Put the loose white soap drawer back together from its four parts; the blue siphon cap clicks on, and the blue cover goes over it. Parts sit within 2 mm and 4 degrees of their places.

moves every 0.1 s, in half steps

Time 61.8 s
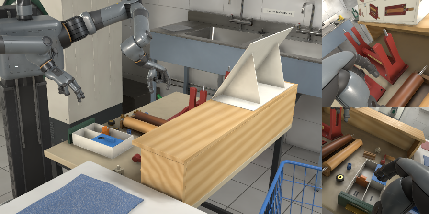C522 R407656674517596524582500443096t517487622i529606623m506607625r487540566e320587612 L500652688513598488414506450039t517492624i527416625m506456574r487460566e469578766

hold
hold
hold
hold
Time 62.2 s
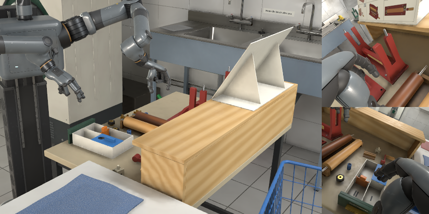C522 R407656674517596524582500443096t517487622i529606623m506607625r487540566e320587612 L500652688513598488414506450039t517492624i527416625m506456574r487460566e469578766

hold
hold
hold
hold
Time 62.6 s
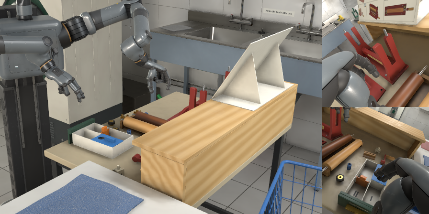C522 R407656674517596524582500443096t517487622i529606623m506607625r487540566e320587612 L500652688513598488414506450039t517492624i527416625m506456574r487460566e469578766

done
